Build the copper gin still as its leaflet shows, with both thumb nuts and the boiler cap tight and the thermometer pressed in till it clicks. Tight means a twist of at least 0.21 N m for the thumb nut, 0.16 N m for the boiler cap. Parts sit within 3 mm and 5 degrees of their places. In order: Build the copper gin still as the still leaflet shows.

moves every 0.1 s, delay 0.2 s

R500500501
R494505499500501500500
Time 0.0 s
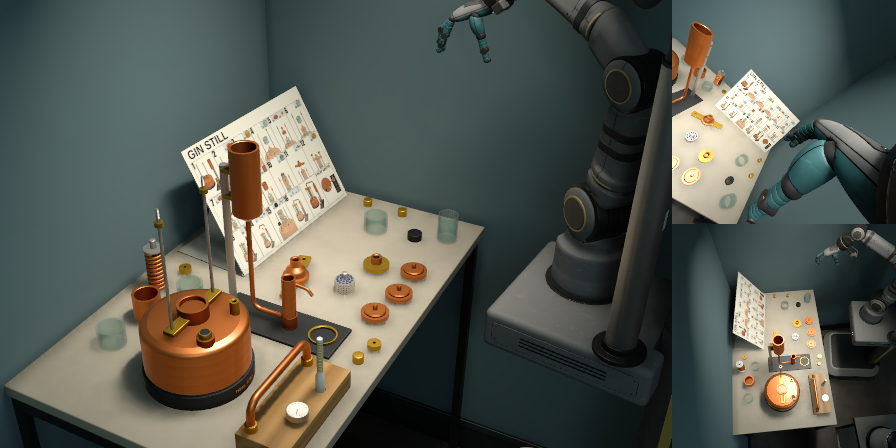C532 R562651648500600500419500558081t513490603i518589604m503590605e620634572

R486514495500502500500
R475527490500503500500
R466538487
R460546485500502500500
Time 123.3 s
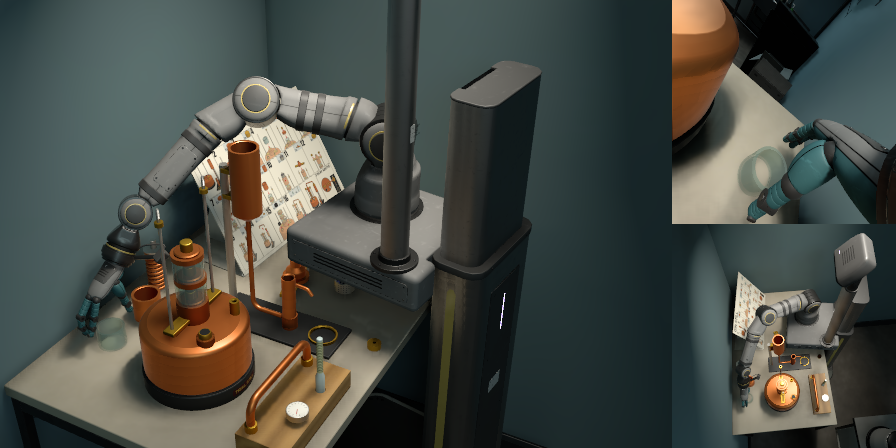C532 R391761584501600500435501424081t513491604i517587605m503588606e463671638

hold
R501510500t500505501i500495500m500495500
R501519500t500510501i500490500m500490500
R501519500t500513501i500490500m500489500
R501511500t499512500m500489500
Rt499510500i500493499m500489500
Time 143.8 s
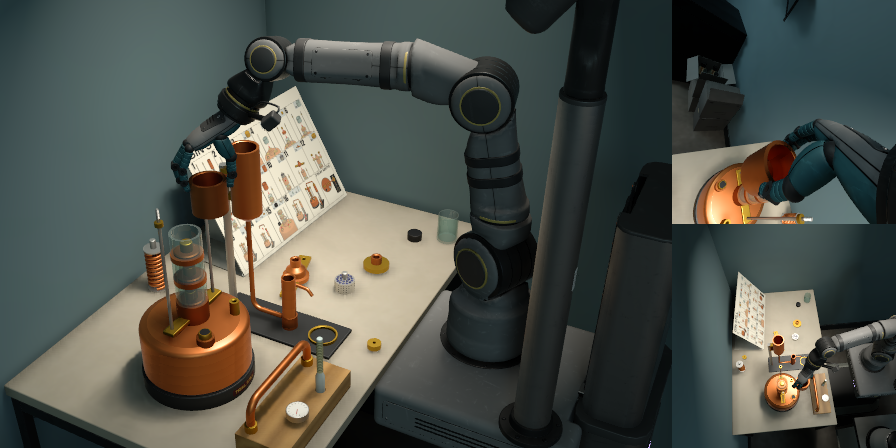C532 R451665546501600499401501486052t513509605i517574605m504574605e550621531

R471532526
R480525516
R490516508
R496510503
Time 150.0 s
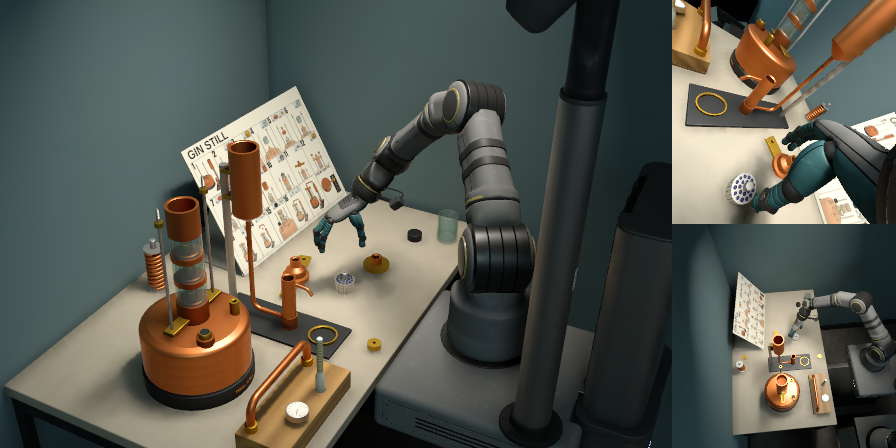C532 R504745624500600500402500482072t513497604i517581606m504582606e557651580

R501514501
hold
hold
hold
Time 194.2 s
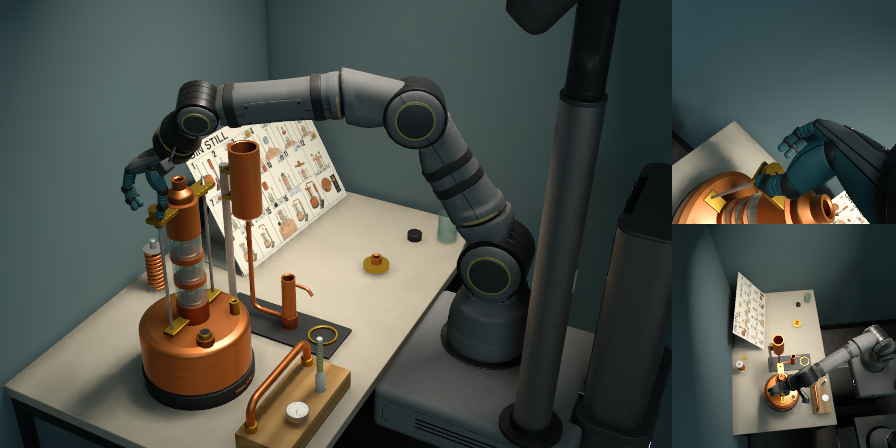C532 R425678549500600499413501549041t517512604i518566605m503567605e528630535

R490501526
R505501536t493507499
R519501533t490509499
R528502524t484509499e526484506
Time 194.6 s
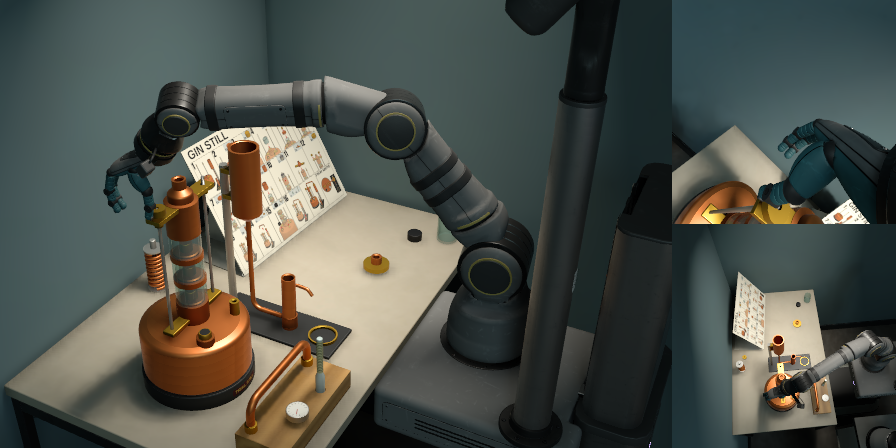C532 R419678549500600498412501548047t515507604i518566605m503567605e522634535

R526502505t479501499e523485500
R515501479t488492500
R494499468t504494501
R480500473t508495501
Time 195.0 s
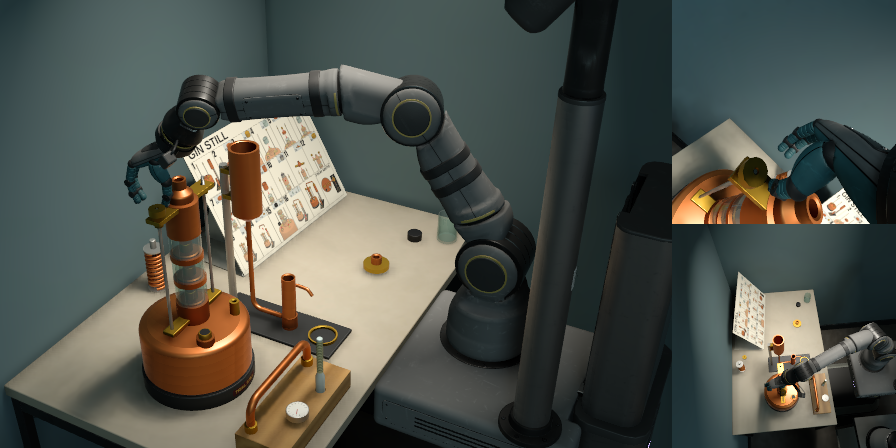C532 R426678556500600499413501549035t506518603i518566605m503567605e528631537

R475500491t509498501
R476500506t513505501
R488501525t511510501
R504500534t506511500
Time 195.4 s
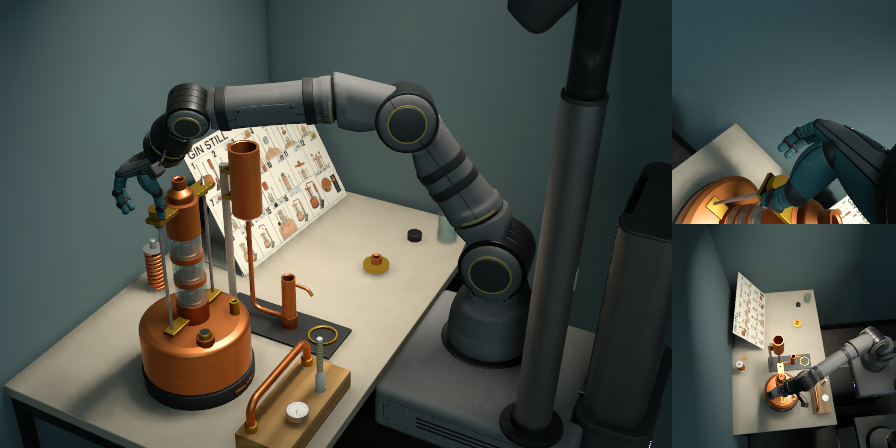C532 R422678547501600499412501548050t509504604i518566605m503567605e525632535

R519500529t501510500
R527500518t496506500
R524501498t492497501
R514502479t492488502
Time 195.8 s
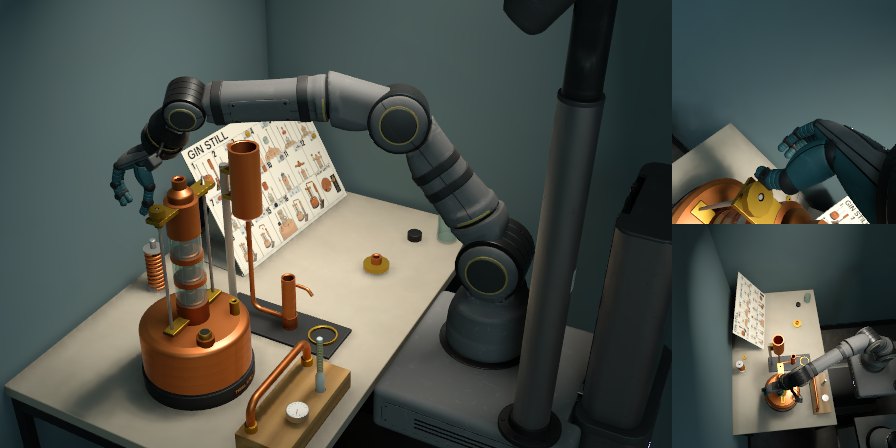C532 R422678555500600499412500548031t526523603i518566605m503567605e524633538

R496502468t491483502
R482501469t496480502
R476501482t503478502
R477501497t513483503
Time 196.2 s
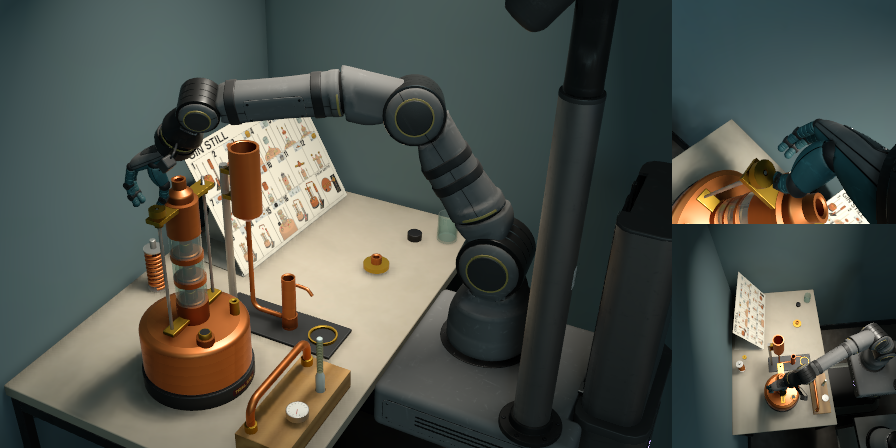C532 R426678552500600500412501548030t502524602i518566605m503567605e528630536

R488501513t523492504
R501501522t526501504
R514501519t528507504
R522502509t524510502
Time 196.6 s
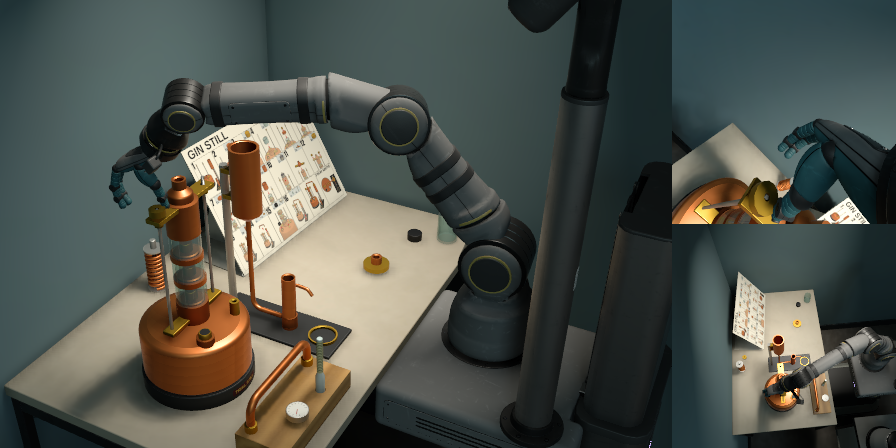C532 R421678552501600499412501547053t492500601i518566605m503567605e523634537

R519501491t520510500
R511501477t514508499
R504500476
Rt510505499
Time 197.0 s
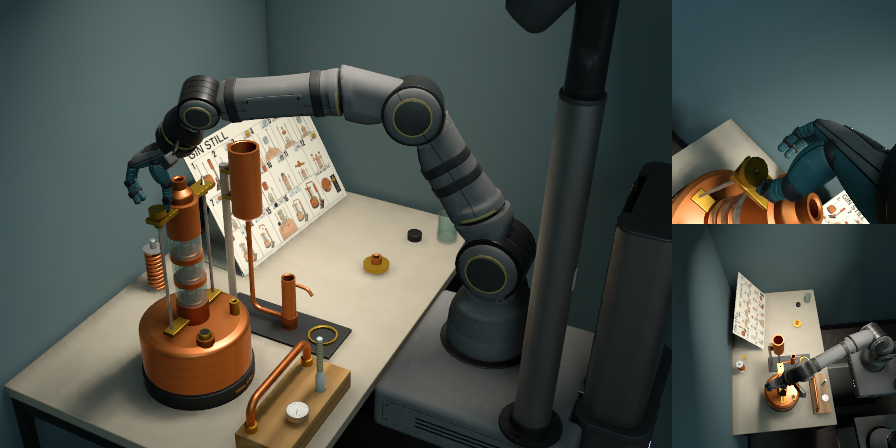C532 R427679555500600499412501548043t516511604i518566605m503567605e528630537

hold
Rt493502501
Rt490499501
Rt490498501
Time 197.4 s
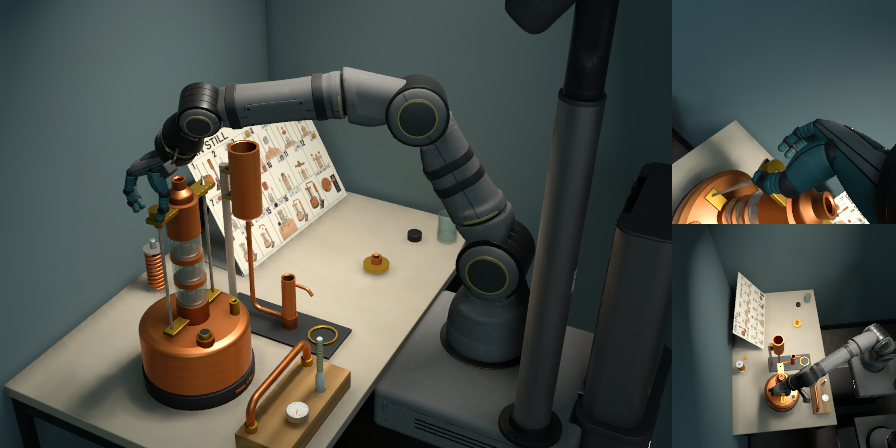C532 R427679550500600499412501548040t526514604i518566605m503567605e529629535

R495500498t489499500
R484499491t491500500
R477499492t492502500
R475500502
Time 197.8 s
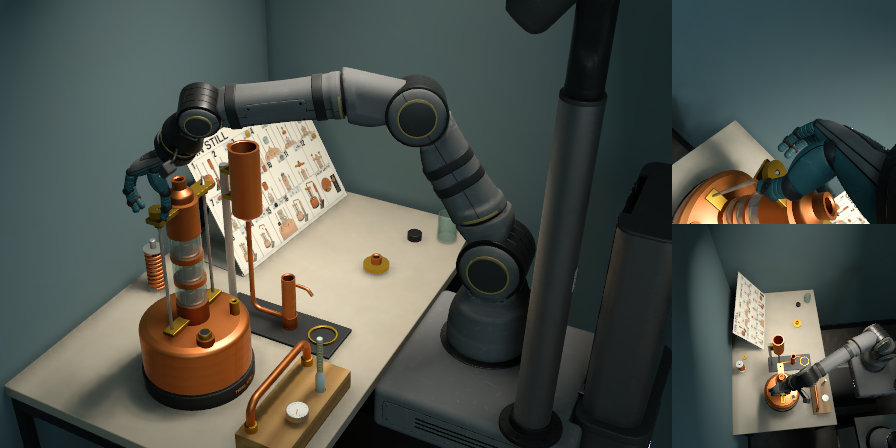C532 R426679549500600499412501548044t515510605i518566605m503567605e529629535

R484500518t498507499
R498500532t499509499
R513500533t497509499
R525500526t491508499
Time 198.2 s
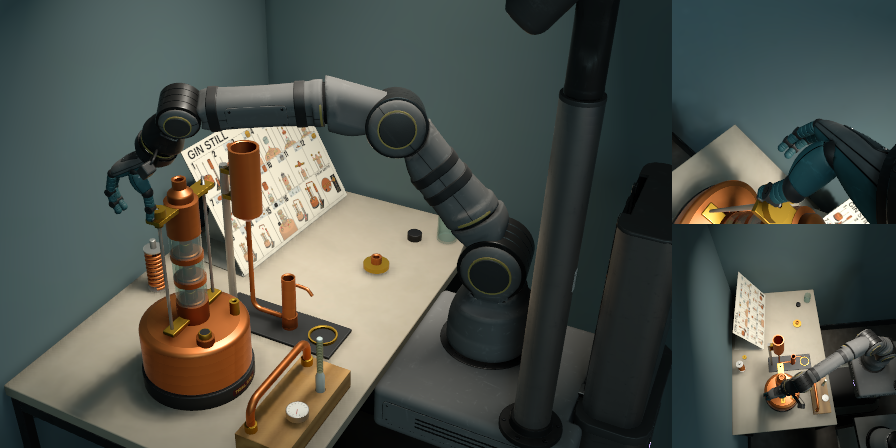C532 R419678549501600499412501548046t515508605i518566605m503567605e522634536

R527501508t488499500
R519500484t493495500
R502500471t500495501
R486500471t503496501
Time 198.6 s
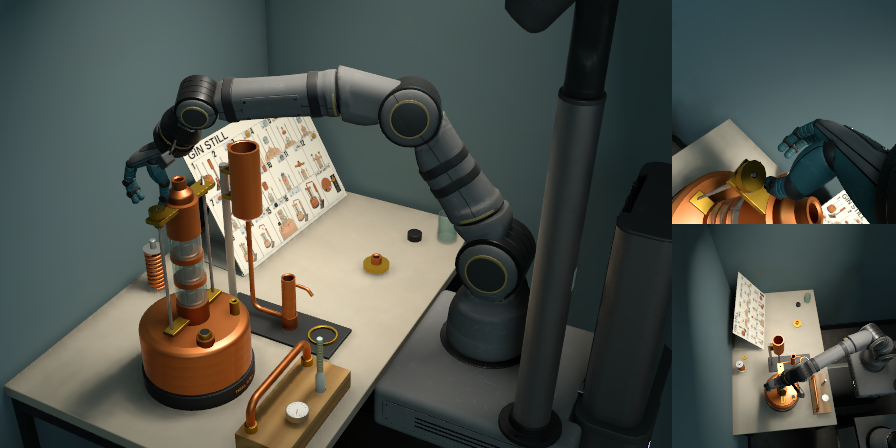C532 R425679556500600499412501548036t511518604i518566605m503567605e527631538

R477500480t507496501
R473500496t511502501
R481501516t510508501
R497501531t505508500e497505514
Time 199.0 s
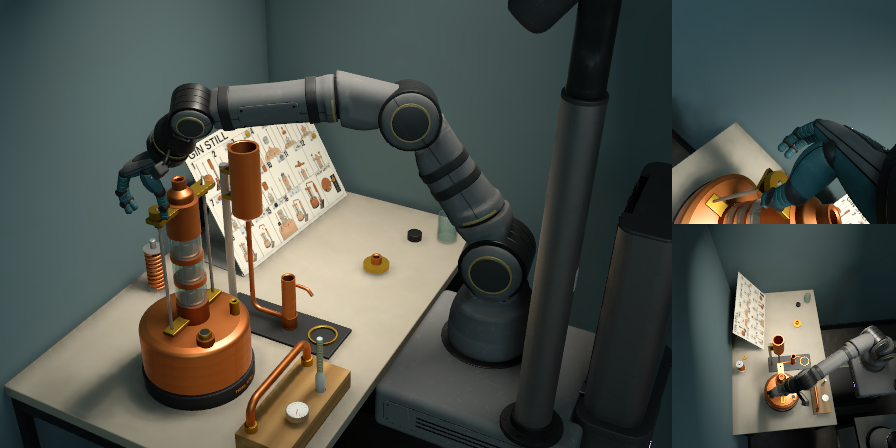C532 R423678547500600499412501548049t509505604i518566605m503567605e526631535

R514499531
R525499523t497504499
R527500506t494497500
R520501484t493491501
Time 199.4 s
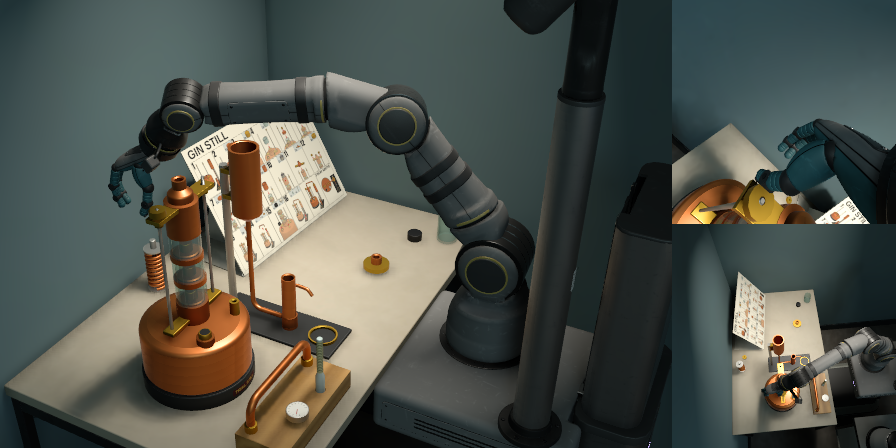C532 R420679553500600499412501548037t523517604i518566605m503567605e523634538

R504501470t493488501
R487501467t495487501
R477501476t502489501
R473501494t509496501
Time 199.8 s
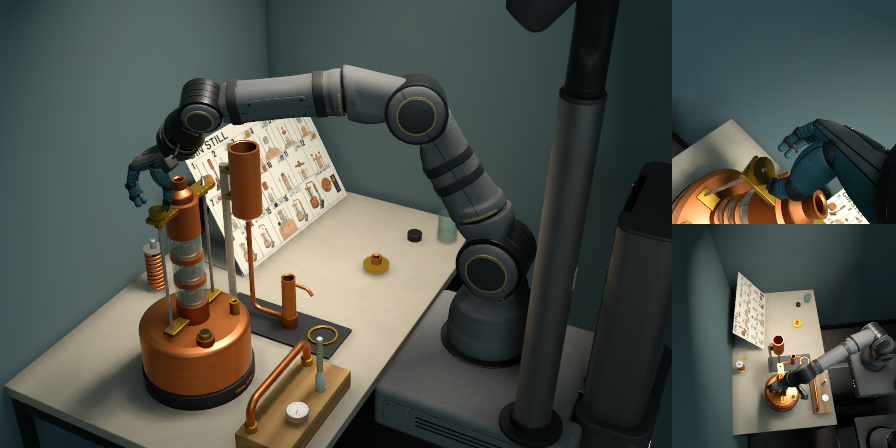C532 R426678552500600499412501548039t505515603i518566605m503567605e529630537

R481500514t512505502
R495501530t510510501
R512500532t504511500
R524499525t498513500
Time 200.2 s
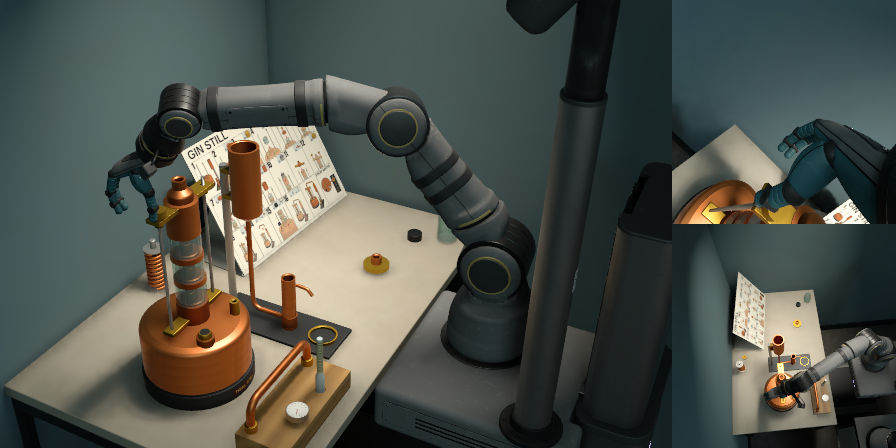C532 R419679549501600499412501548053t516501604i518566605m503567605e522634537

R526499510t490513500
R520499493t481510501
R507500483t476505501
R491500478t474500501
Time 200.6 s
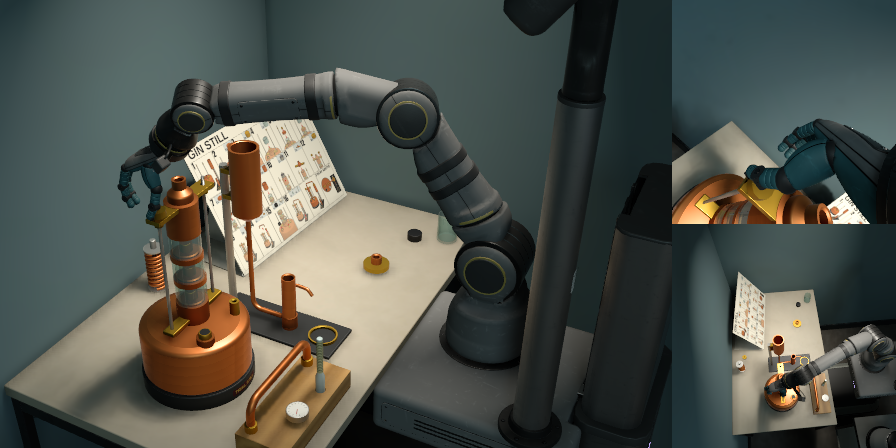C532 R424679553500600499413500549039t535515602i518566605m503567605e527631538

R481501487t477497501
R477500502t481495500
R485500518t486497499
R498500532t490501498
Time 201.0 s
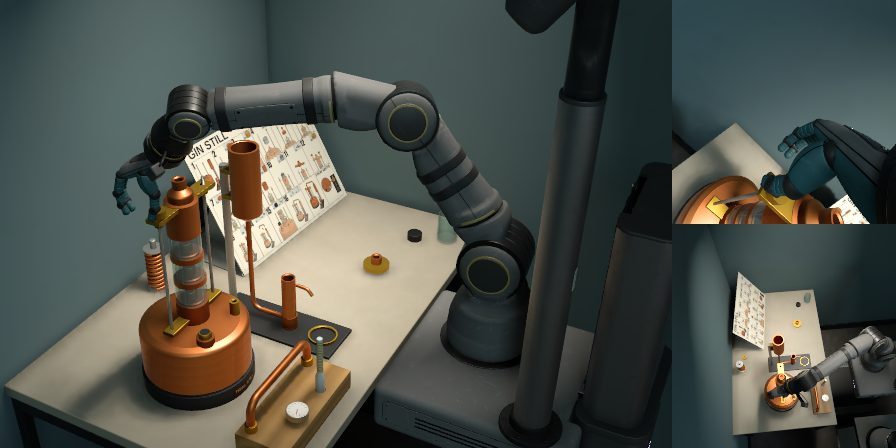C532 R422679547500600499413501548039t513515604i518566605m503567605e526632536

R513500534
R524500529t486511498
R527500514t482512499
R521500497t475510499
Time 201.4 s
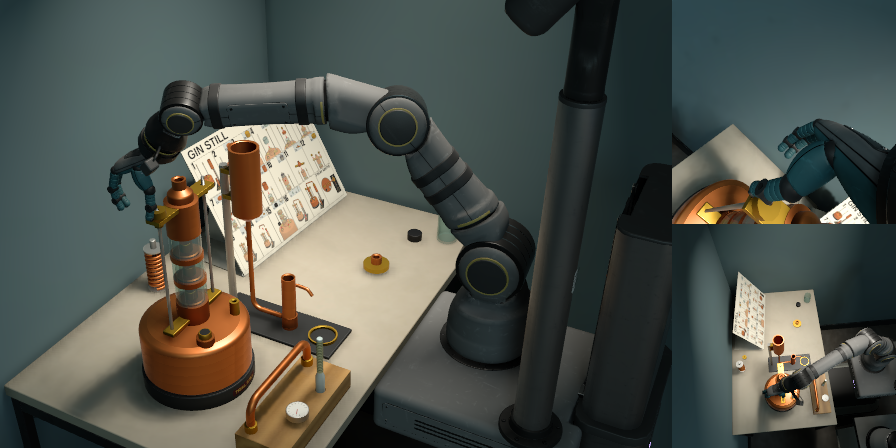C532 R420679551500600498413501548050t522504604i518566605m503567605e523634538

R514500491t470506499
R507500493t471506498
Rt479509496
hold
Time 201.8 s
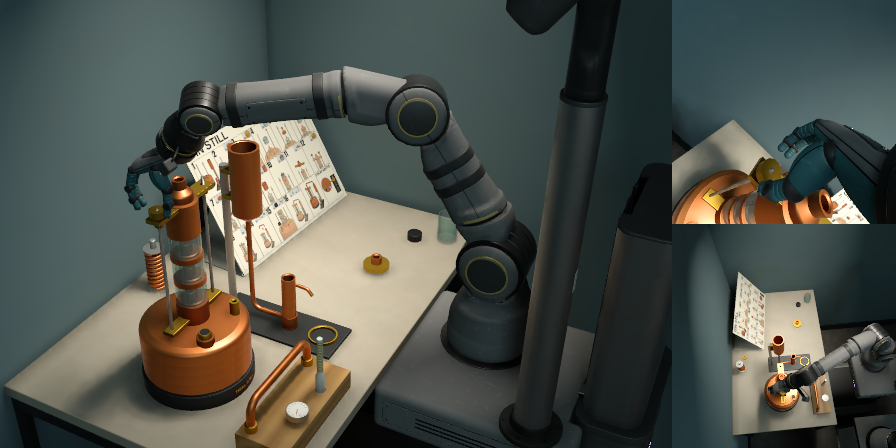C532 R427678551500600499413500549042t508512604i518566605m503567605e529629536

Rt507497502
Rt515494503
Rt516494503
Rt509497501
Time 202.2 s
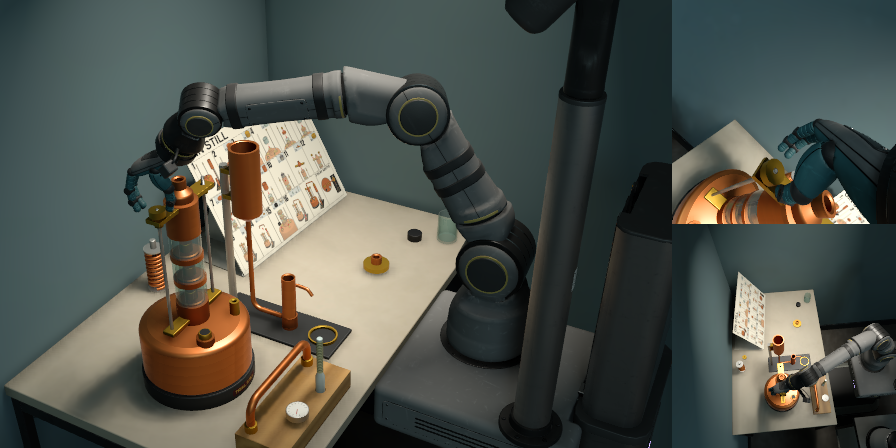C532 R427679550500600499412501548036t496518601i518566605m503567605e530629536

R500499499500496500500t507501501i500495500m500494500
R501499499500489500500t504501500i500489500m500489500
R503499499500482500500i500488500m500488500
R504499499500478500500t501501500i500491500m500491500
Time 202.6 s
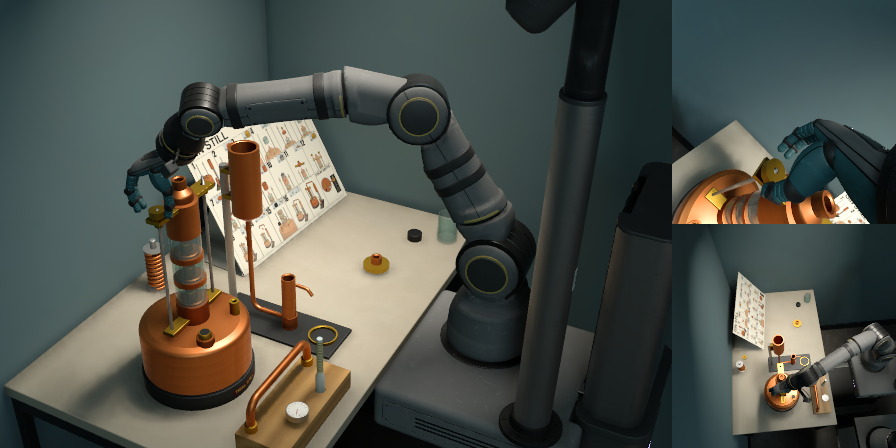C532 R427679549500600499411501546040t511511604i518564605m503564605e530629536

R505498499500476500500t501509499i500498499m500499499
R505498498500475500500t501519497i500494497m500498498
R505499498500484500500t500502500i500498500m500497500
R505499498500500501500t499500500i500499500m500499500
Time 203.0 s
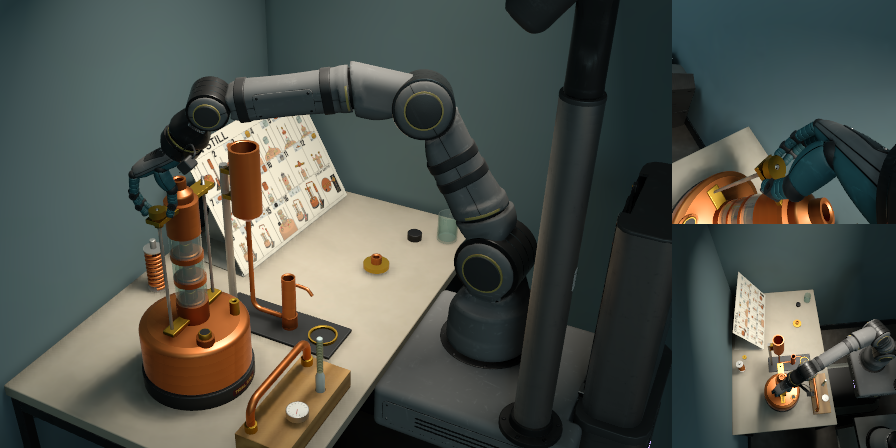C532 R428678549501600500403501523026t513516604i518554605m503555605e532629538

R505499498500519500500t500506499i499492498m500497499
R505500498499537500500t501517496i499487496m500495498
R504500499499550500500t502521494i499484495m501492497e490501481
R503499500500557500500i499483494
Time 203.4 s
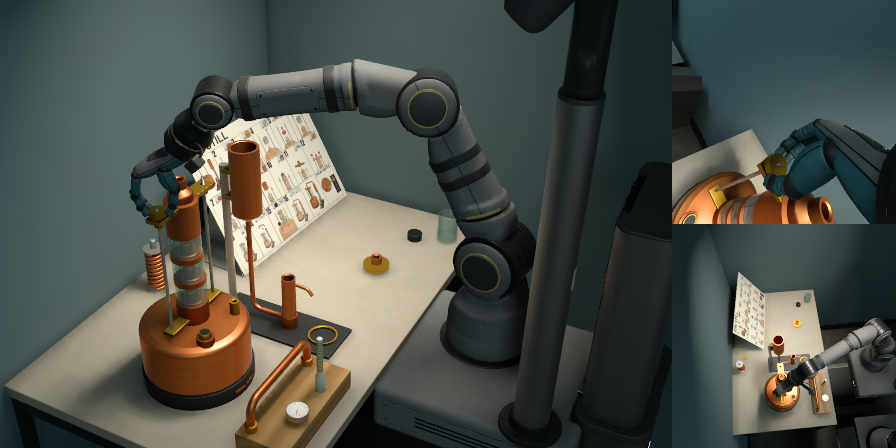C532 R429678548500600500403500525022t513521604i518556605m503555605e534628539

R503499501501559500500t502516495m501490496
R503499500501560500500
R503499500501550501500
R503499500501533501500
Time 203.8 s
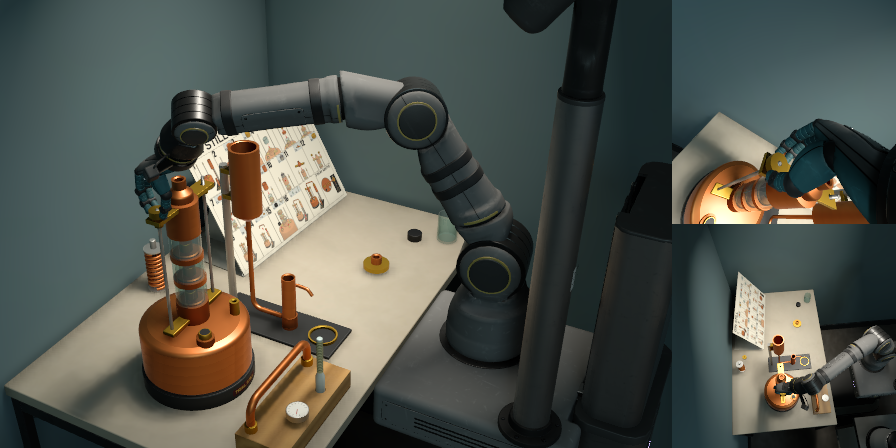C532 R429678548501600498435502576020t514523603i518557605m504556605e529629533

hold
hold
hold
hold
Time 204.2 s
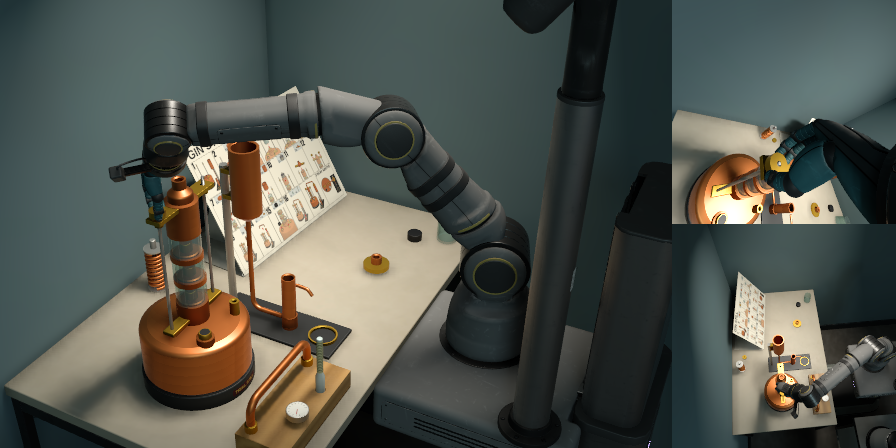C532 R429678548499600499466501594020t514523603i518556605m504555605e520635529

R501499500500493500500t499512496i499487496m500494498
R500499501500482500500t500504499i500496499m500498499
R500499501500463500500t500499500i500501500m500501500
R500500501500446500500t500499500i500502500
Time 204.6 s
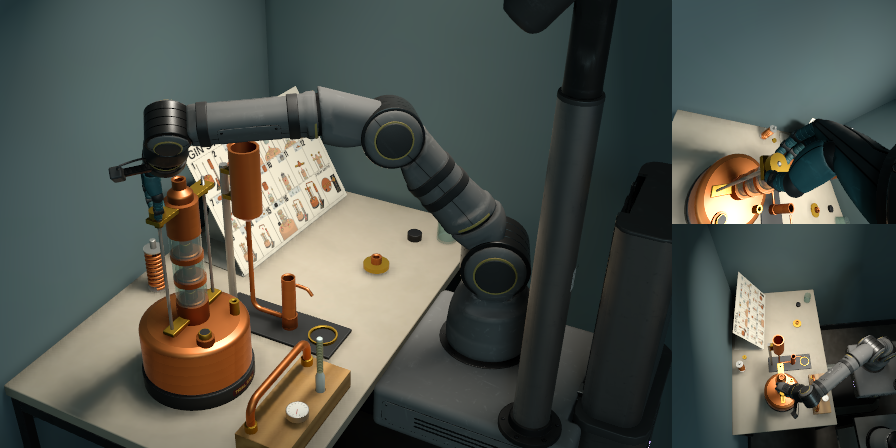C532 R429678548500600499463501593020t514523603i518556605m503555605e520635529

R500500500500434500500t500499500i500502500m500502500
R500499501500433501500t500498500i500502500m500502500
R500498501501451502500t499494500i500505500m500507500
R500497502501473502500i500505500m501507500
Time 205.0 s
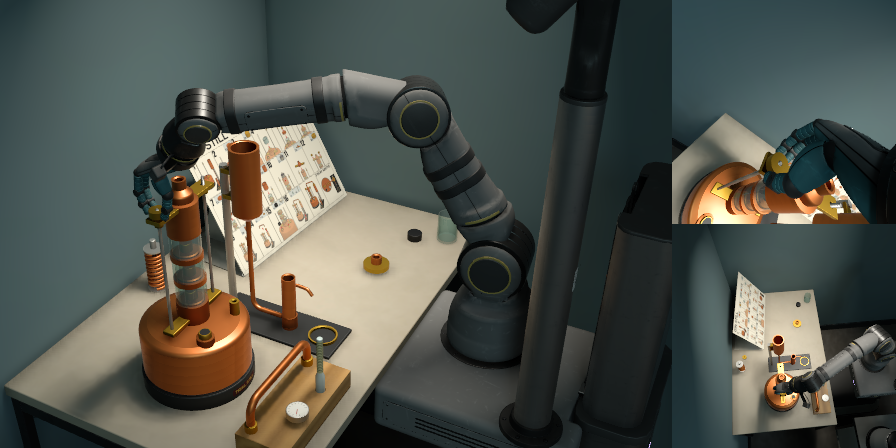C532 R429679548502600499417502556025t515521604i518559606m503557605e529629534

Rt498496501m500505500
Ri500501500
hold
R500500501
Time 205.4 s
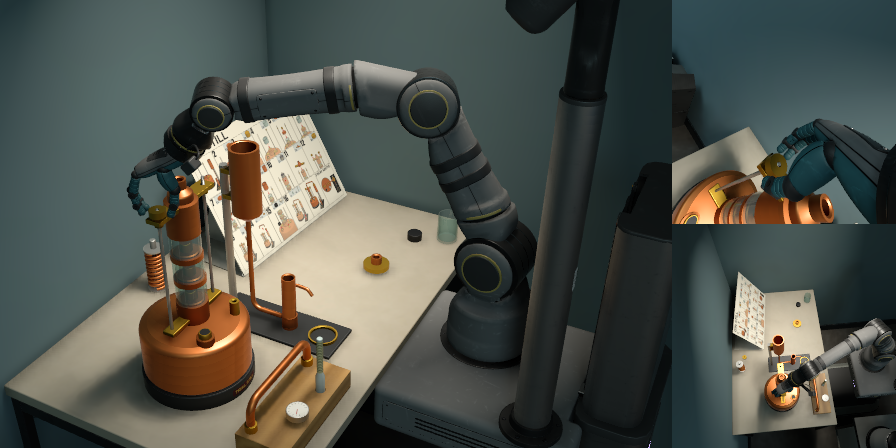C532 R429678548500600500403500526036t514515604i518564606m504564605e533628538

Rt500506500i500494500m500494500
Rt500512500i500488500m500489500
Rt500512500i500488500m500488500
Rt500506499i500496499m500499499
Rt501514495i499492496m500499498
